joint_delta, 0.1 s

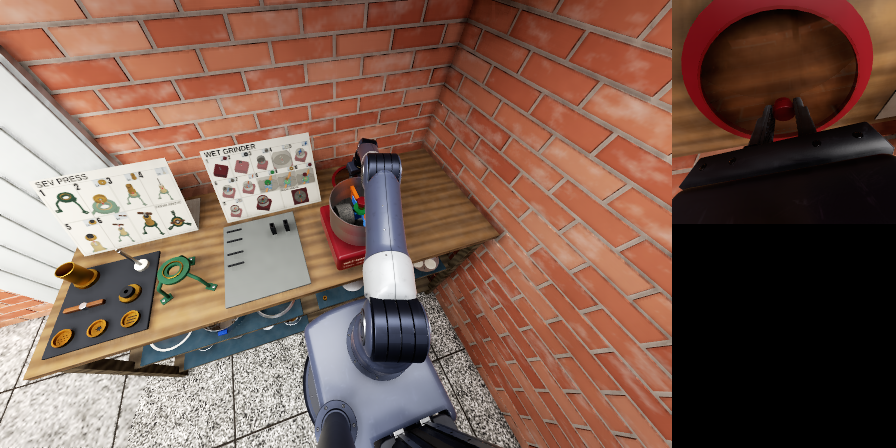R joints 19 85 26 10 53 150, 761 -207 39, 32 4 -95, -11 99 1, 29. Torso joints 578. Base. Camera 12 130 793, 55 -18 -81, -31 -95 0

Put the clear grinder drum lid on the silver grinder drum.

R501452523497526505472 B500500500
